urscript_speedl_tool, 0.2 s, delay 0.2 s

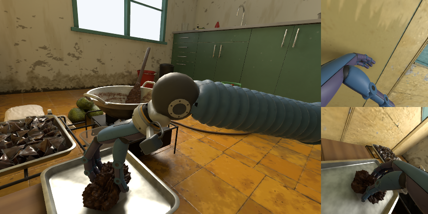R -91 267 276, -11 99 -7, -95 -9 29, 57, tips 15 5 143, 23 77 142, 6 77 142, -11 83 138. L -178 -79 -9, -80 35 48, 54 11 83, 116, tips 15 27 139, 23 -111 142, 6 -111 142, -11 -111 137. Camera 487, 2 31 95, 100 -8 0

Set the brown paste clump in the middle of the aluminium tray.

speedl(in_tool([0.000, -0.003, 0.022, 0.07, -0.01, 0.00]), a=5) # right
rq_move(163) # right
set_thumb([0.000, -0.010, 0.000]) # right
set_index([0.004, 0.005, 0.000]) # right
set_middle([0.000, 0.000, 0.000]) # right
set_ring([0.000, 0.000, 0.000]) # right
speedl(in_tool([0.000, 0.000, 0.000, 0.00, 0.00, 0.00]), a=5) # left
rq_move(0) # left
set_thumb([0.000, 0.000, 0.000]) # left
set_index([0.000, 0.000, 0.000]) # left
set_middle([0.000, 0.000, 0.000]) # left
set_ring([0.000, 0.000, 0.000]) # left
